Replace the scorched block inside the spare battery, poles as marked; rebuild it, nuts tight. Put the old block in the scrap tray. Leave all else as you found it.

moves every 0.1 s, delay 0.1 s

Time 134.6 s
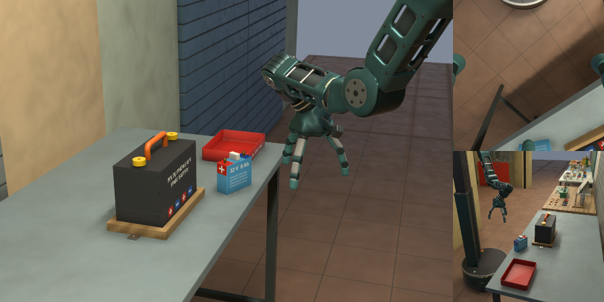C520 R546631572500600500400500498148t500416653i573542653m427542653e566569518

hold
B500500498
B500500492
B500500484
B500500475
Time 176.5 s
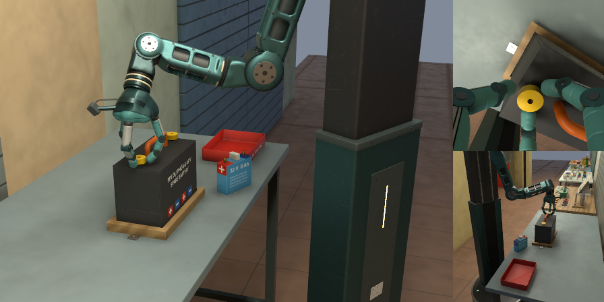C520 R450622571500600500532500595028t500478653i520511653m481511653e520576593

Rt500502499i498499499m501499499
Rt500509495i488493494m511493494
Rt500516492i480489489m519489489
Rt500516492i479488488m520488489
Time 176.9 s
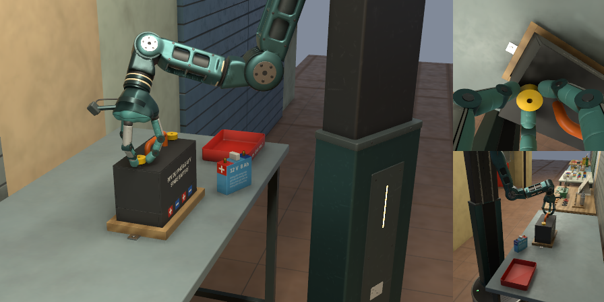C520 R450622571500600500532500595024t500481652i518510653m482510652e520576593

hold
R500498500
hold
R500497500t500516492i479488488m521488488
R501496500t500518491i477487486m523487486
R500496500t500520489i474485483m526485483
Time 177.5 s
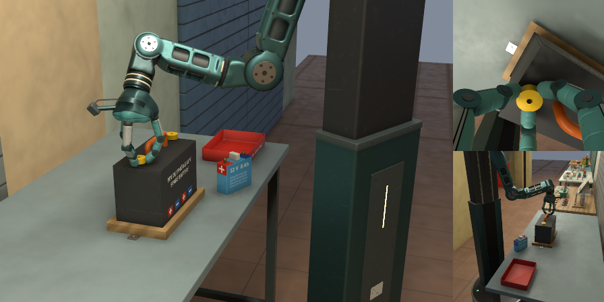C520 R450622571500600500532500595023t500482652i517510653m482510652e520576593

R501497501t500518491i476486485m524486485
Rt500514493i480489489m520489489
R500500500i480489489
Ri480489489
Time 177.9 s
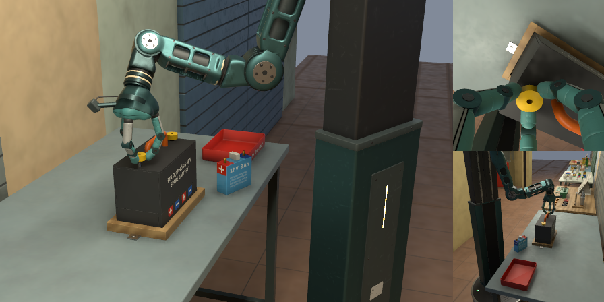C520 R450621571500600500532500595022t500482652i517510652m482510652e520576594

Ri480489489
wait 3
R500500501
hold
hold
R501492501
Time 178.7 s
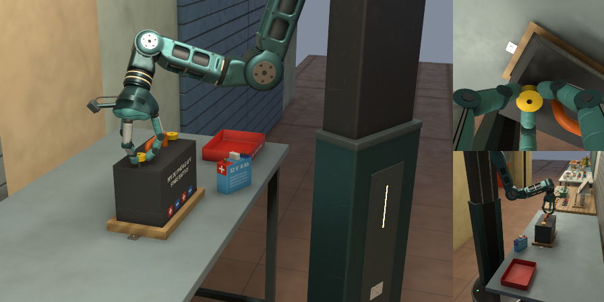C520 R450621571500600500532500595022t500482652i517510652m482510652e520576594

R501484500
R500482494500501500500
R499486485500503500500t500514494i480490489
R499497473500505500500i480490489
